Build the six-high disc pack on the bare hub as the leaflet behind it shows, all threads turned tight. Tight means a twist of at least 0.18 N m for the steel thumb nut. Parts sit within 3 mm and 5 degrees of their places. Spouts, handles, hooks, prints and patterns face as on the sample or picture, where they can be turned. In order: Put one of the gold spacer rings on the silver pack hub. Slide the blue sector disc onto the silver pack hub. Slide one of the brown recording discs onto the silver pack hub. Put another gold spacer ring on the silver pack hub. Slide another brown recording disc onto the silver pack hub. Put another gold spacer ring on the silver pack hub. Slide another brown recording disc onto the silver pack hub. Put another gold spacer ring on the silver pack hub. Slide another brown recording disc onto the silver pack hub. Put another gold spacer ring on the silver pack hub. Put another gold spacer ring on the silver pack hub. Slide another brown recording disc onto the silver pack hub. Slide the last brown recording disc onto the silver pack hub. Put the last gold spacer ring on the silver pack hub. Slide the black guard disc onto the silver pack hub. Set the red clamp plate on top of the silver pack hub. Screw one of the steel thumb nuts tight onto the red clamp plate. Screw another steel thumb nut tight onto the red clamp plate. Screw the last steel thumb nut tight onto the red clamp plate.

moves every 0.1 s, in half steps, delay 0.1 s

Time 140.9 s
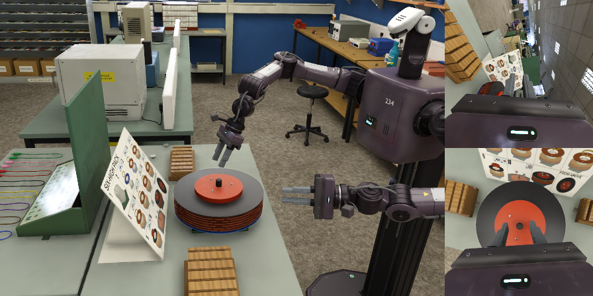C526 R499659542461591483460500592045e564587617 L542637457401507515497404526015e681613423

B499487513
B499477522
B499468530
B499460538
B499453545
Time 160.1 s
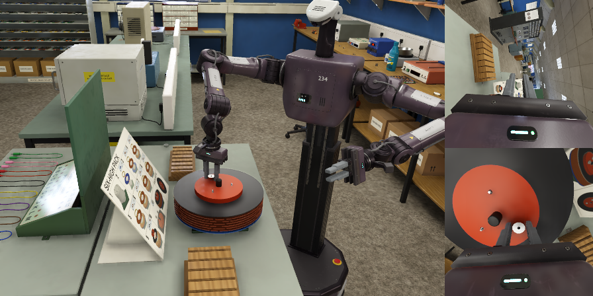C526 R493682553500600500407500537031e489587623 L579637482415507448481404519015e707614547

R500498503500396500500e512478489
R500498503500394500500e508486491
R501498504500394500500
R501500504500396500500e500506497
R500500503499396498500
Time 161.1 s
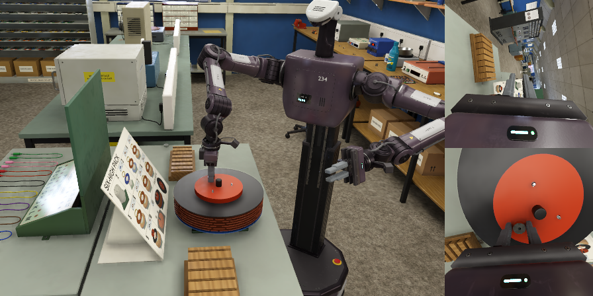C526 R493682552500600500505500400031e491583622 L579637482415507448481404519015e707614547

R500498503500396500500
R500500503500396500500e501506494
R501498502500394500500
R501500504499394498500e502500496
R500498503499396498500e499506498
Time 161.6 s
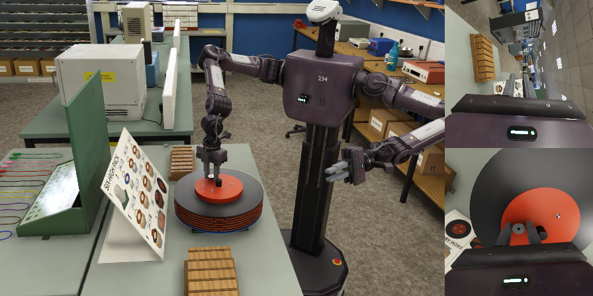C526 R493682552500600501587500450031e491583621 L579637482415507448481404519015e707614547

R500498503500396500500
R500500503498394501500e502502496
R501500502500394500500e500506497
R501498504500396500500e499508496
R500498503500396500500
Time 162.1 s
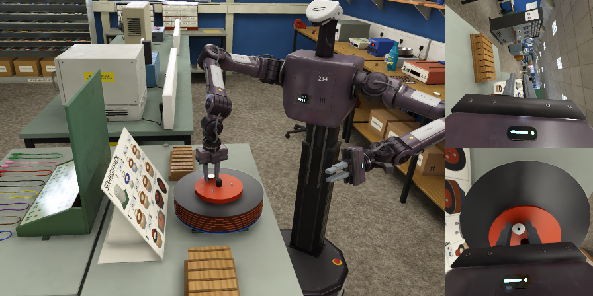C526 R493682552500600500588500547031e491583621 L579637482415507448481404518015e707614547

R498500504500396500500e502502496
R501498502500396500500
R500498503500396500500
R501498502500402500500
R501498504500440500500
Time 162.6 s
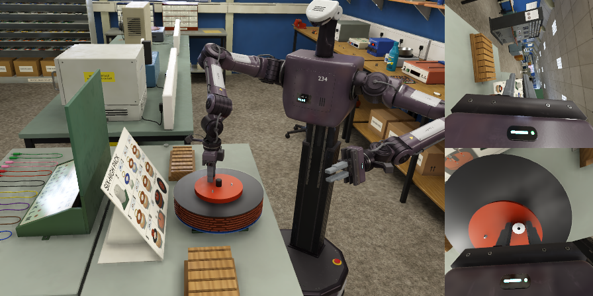C526 R493682552500600500499500600031e492580621 L579637482415507448481404519015e707614547

R500498503500480500500
hold
R500500503
hold
hold
R501500504
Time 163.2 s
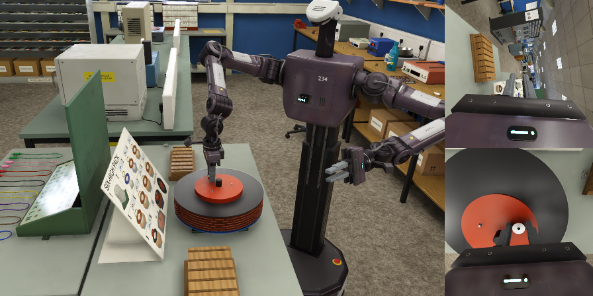C526 R493682552500600500482500598031e493579621 L579637482415507448481404519015e707614547

R498500504
R498500504
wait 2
R500498503500502500469
R500498503500508500500
R500500503499522498500
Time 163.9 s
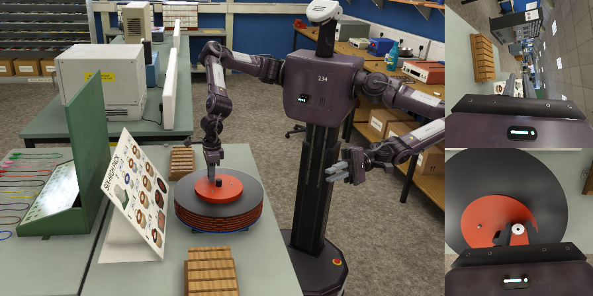C526 R492682553500600500483500599031e493580621 L579637482415507448481404519015e707614547

R500500503500536500500
R500498503500562500500
R499498506500588500500
R499498506500600500500
R498498504500602500500
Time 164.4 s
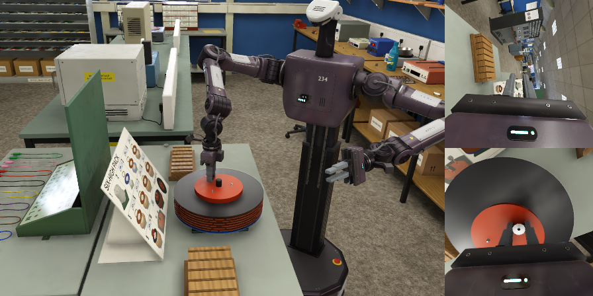C526 R493683552500600500539500592024e491583622 L579637482415507448481404518015e707614547

R498498504500602500500
R498498504500602500500
R498498504500602500500
R498498504500602500500
R498498504500602500500e502502493
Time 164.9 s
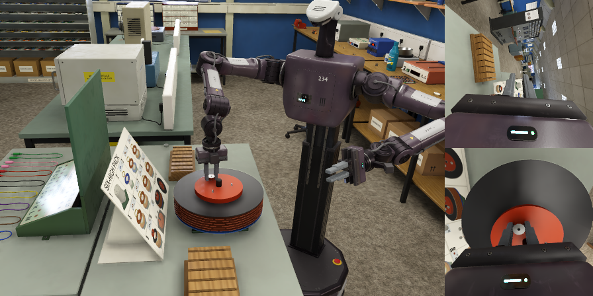C526 R493683553500600500598500519024e489590623 L579637482415507448481404519015e707614547

R497498502500602500500
R497498502500602500500e504500492
R497498502500602500500e504500492
R497498502500602500500e506494491
R495498504500602500500
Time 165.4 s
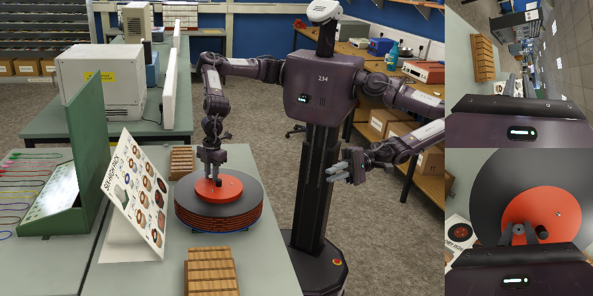C526 R493683552500600500564500423024e489590623 L579637482415507448481404519015e707614547

R495498504500602500500e500506497
R495498504500602500500e504496495
R495498504500602500500
R495498504500602500500e504498492
R496498505500602500500
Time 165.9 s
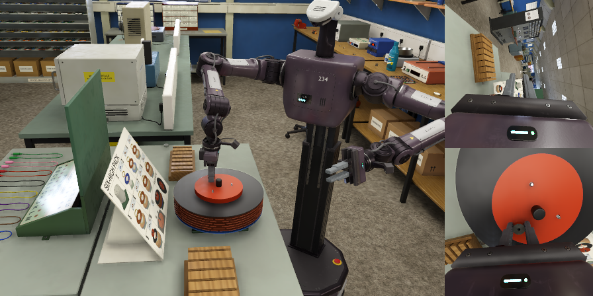C526 R493683552500600500482500402024e488591623 L579637482415507448481404518015e707614547

R495500506500602500500e502500496
R495500506500604500500e502500496
R495500506500602500500e502502493
R495500506500602500500e504498492
R495500506500602500500e502504493
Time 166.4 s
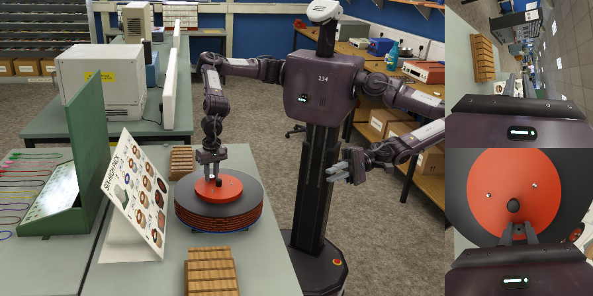C526 R493683552500600500408500460024e488590623 L579637482415507448481404519015e707613547

R498500507500602500500e502504493
R498500507500602500500e502504493
R498500507500602500500e502500496
R498500507500602500500e502500496
R498500507500602500500
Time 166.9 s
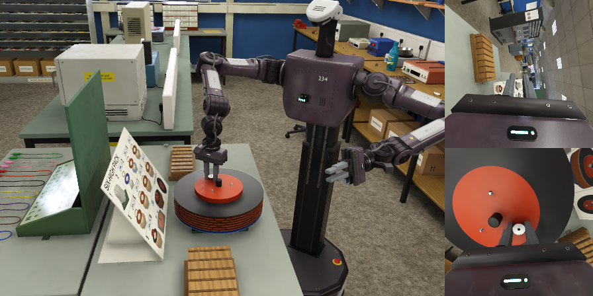C526 R493683552500600500421500561024e488590623 L579637482415507448481404519015e707614547

R498500507500594500500
R498500507500558500500
R499500506500520500500
hold
hold
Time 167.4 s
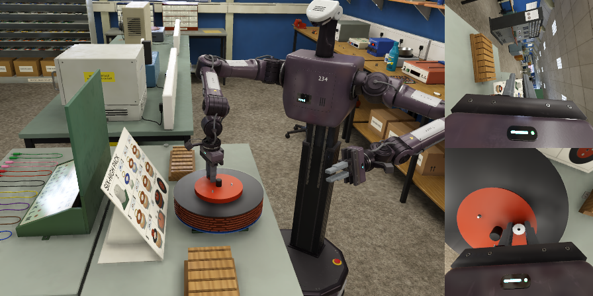C526 R493683552500600500456500590024e488593624 L579637482415507448481404519015e707614547

R499498506500494500510
R499496506500482500507e504492495
R499496506500446500500
R499496506500412500500
R499496506500398500500e510476487
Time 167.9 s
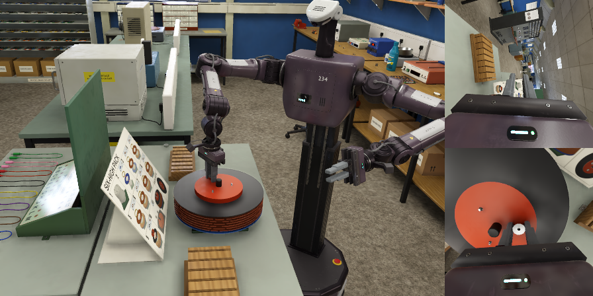C526 R492683552500600500433500575029e488592624 L579637482415507448481404518015e707613547

R500498503500394500500
R500498503500394500500
R501500502500396500500
R501500502500396500500e512480486 L500498503
R501500504500396500500
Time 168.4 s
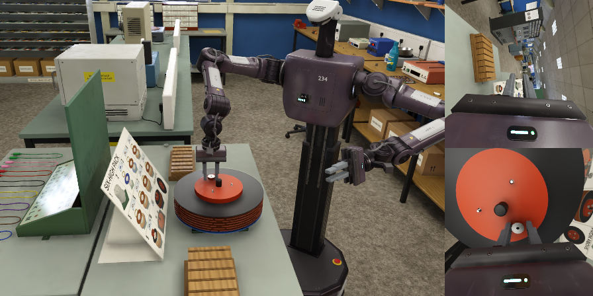C526 R492683553500600500401500485031e490586623 L579637482415507448481404519015e706614547

R500496503500396500500e507492492
R500498503500396500500
R500500503500398500500e502504493
R501498502500396500500
R501500504500396500500e501504494
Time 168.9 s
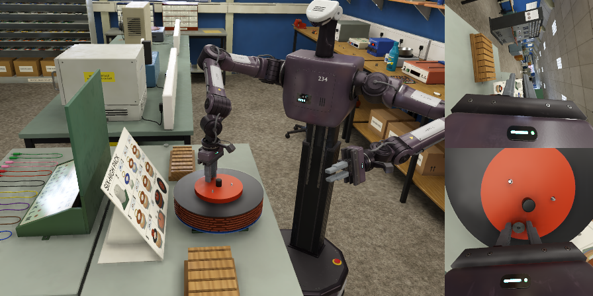C526 R492683552500600500459500409031e491583622 L579637482415507448481404519015e707614547

R501498504500396500500
R500500503500398500500e502502496
R501498502500396500500e499510498
R500498503500396500500
R500498503499396498500e502502493
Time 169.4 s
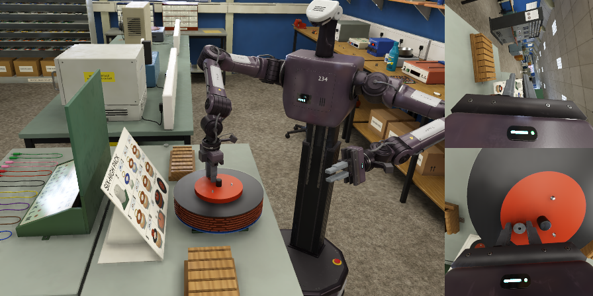C526 R492682553500600501562501421031e491583621 L579637482415507448481404519015e707614547

R500498503499396498500
R498500504500398500500e500504497
R500498503498396501500
R501500504500396500500e499508498
R501498502500396500500
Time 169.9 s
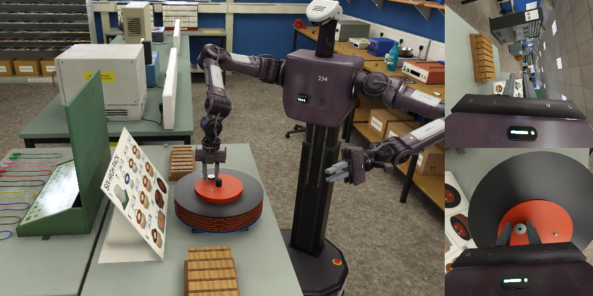C526 R492682553500600500600500499031e491583622 L579637482415507448481404519015e707614547

R500500503500396500500e502504493
R501498502500396500500
R501500504500398500500e501506494
R500498503500396500500
R500500503500396500500
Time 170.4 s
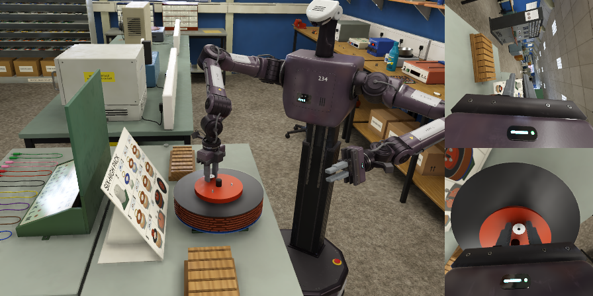C526 R492683553500600500556500583031e491583622 L579637482415507448481404519015e707614547

R501498502500396500500
R501498504500404500500
R500498503500440500500
hold
hold
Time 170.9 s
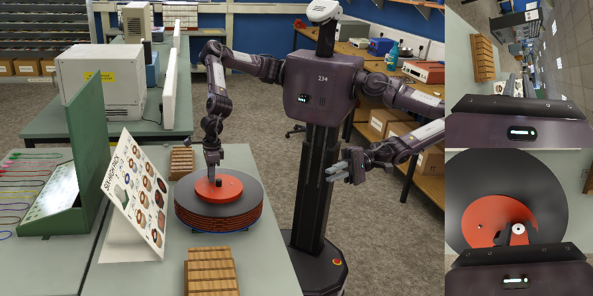C526 R492682552500600500482500598031e493579620 L579637482415507448481404519015e707614547

hold
R500500503500504500469
R500500503500510500500
R501498504500522500500
R501498504499536498500
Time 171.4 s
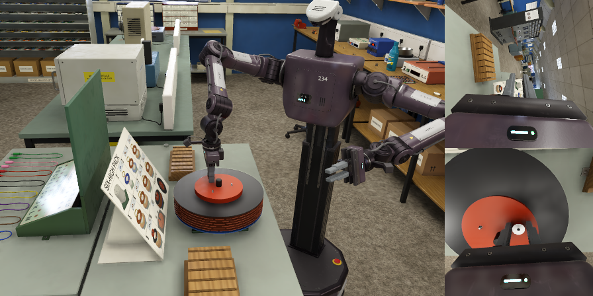C526 R492683552500600500491500600025e493579620 L579637482415507448481404518015e707614547

R501498504500566500500
R501498504500594500500
R501498504500606500500
R500498503500610500500
R500498503500610500500
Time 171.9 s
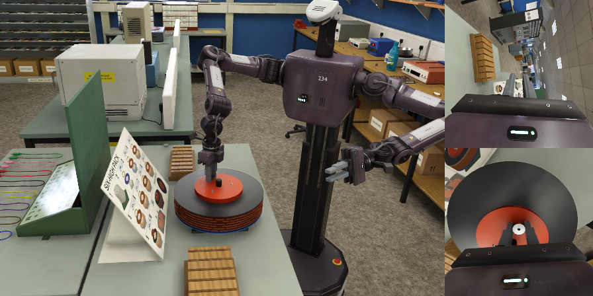C526 R492683552500600500561500579025e491584622 L579637482415507448481404519015e707613547

R500498503500608500500
R500498503500608500500
R498498501500610500500e497516500
R498498501500610500500e502506493
R498498501500608500500e504500492
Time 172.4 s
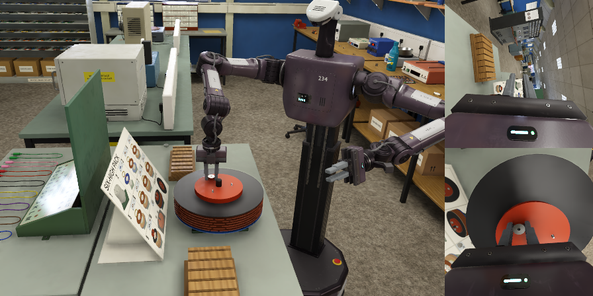C526 R493683553500600500599500487025e489590623 L579637482415507448481404519015e707614547

R497498502500608500500e502500496
R497498502500610500500e502500496
R497498502500610500500
R495498504500608500500e504498492
R495498504500608500500
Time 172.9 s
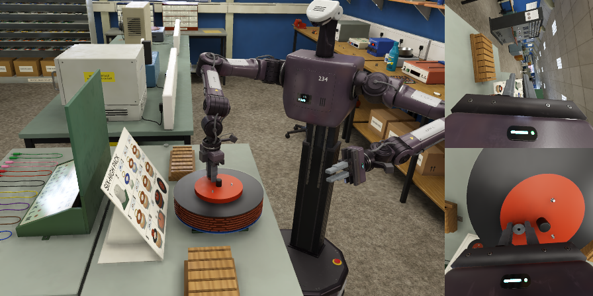C526 R493683552501600500530500404025e488590623 L579637482415507448481404519015e707614547

R495498504501610502500e504498492
R495498504501610502500e504498492
R495498504500610500500e506494491
R495498506500610500500
R495498506501608502500e502504493
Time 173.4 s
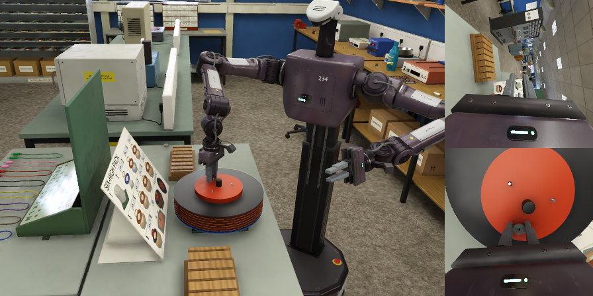C526 R493683552500600500440500420025e489590623 L579637482415507448481404518015e707614547

R495498506500608500500e504498492
R496498505500610500500e506494491
R498498507502610499500
R498500507502608499500e502504493
R498500507502608499500e504498492
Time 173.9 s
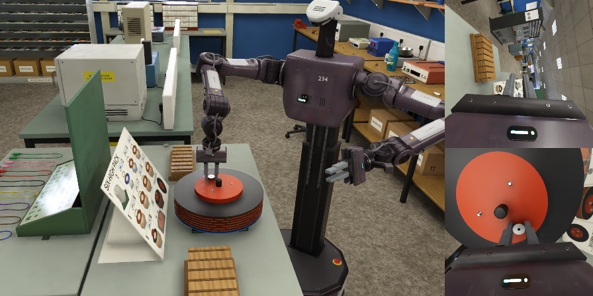C526 R493683552500600499401500511025e488591623 L579637482415507448481404518015e707614547

R498500507502610499500
R498500507502610499500
R500500507500602500500e499514498
R499500506500562500500
R499500506500520500500
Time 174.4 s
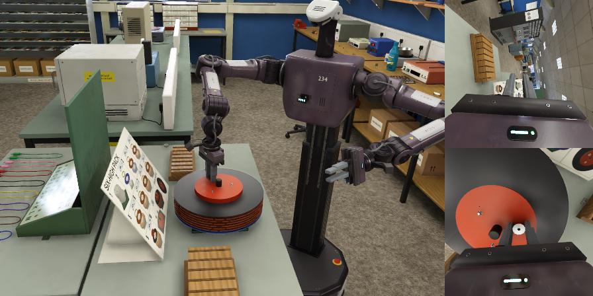C526 R492683552499600500453500588025e488593623 L579637482415507448481404518015e707614547

hold
hold
R499498506500494500510
R499496506500482500507
R499496506500446500500
R499496506500412500500
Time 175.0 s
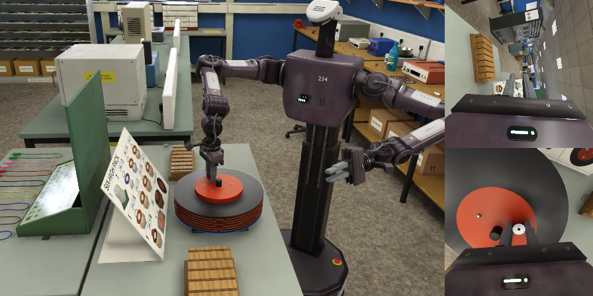C526 R492683552499600500452500587025e488593624 L579637482415507448481404518015e707614547

R501496504499398498500
R502498503502396499500e509480488
R501500502500396500500
R501500502500396500500
R500500503500396500500e512478489
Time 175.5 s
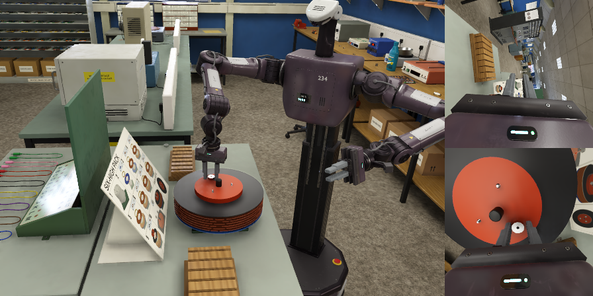C526 R492682553500600500401500515032e489589623 L579637482415507448481404519015e706613547

R500498503500396500500
R502498503500396500500
R502498503500396500500e506494491
R500498503500396500500
R498500501500396500500e502502496
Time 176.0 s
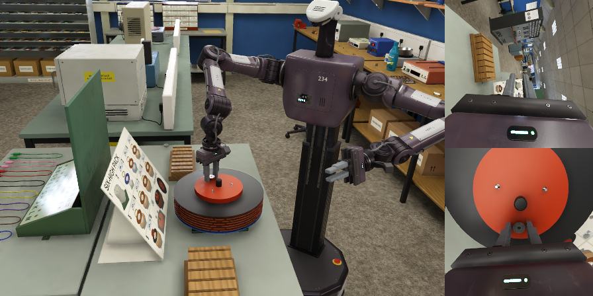C526 R493682553500600500434500425032e491584622 L579637482415507448481404519015e707614547

R500500503500396500500
R501500504500398500500e500504497
R500496503499396498500
R500498503499396498500e502500496
R500498503498396501500e501506494
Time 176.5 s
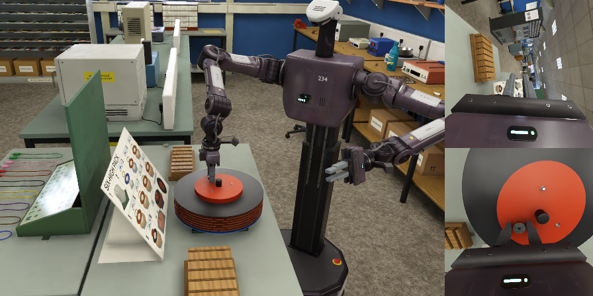C526 R492683553500600501527500404032e491583621 L579637482415507448481404519015e707614547

R501500504500396500500e499510496
R500500503500396500500
R500498503500398500500e504498495
R501498502500398500500
R500500503500396500500e500504497
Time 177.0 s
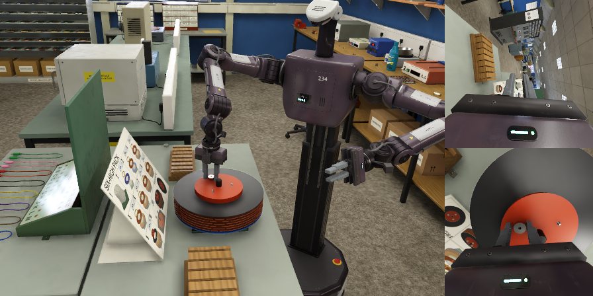C526 R492682552500600500595500469032e491583621 L579637482415507448481404519015e707614547

R500498503499396498500e497510500
R501500504499396498500
R500500503500396500500e502504493
R501498502500396500500
R500498503500396500500e502500496
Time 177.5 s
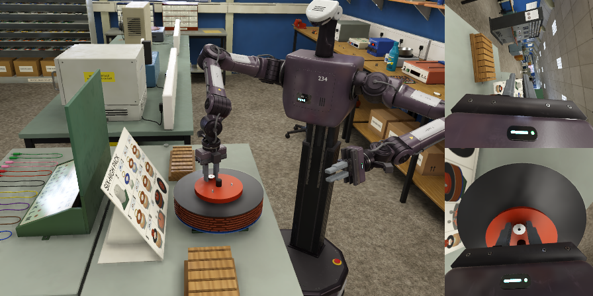C526 R492683552500600500578500563032e491583622 L579637482415507448481404519015e707614547

R500498503500396500500e502502496
R501500504500396500500
R500498503500404500500
R501498502500442500500
R501498502500480500500
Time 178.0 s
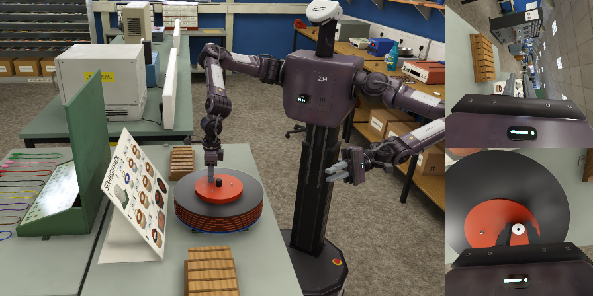C526 R492682553500600500492500600032e492581621 L579637482415507448481404519015e707614547

hold
hold
R501500504500504500468
R502500503500510500500
R501498502500522500500
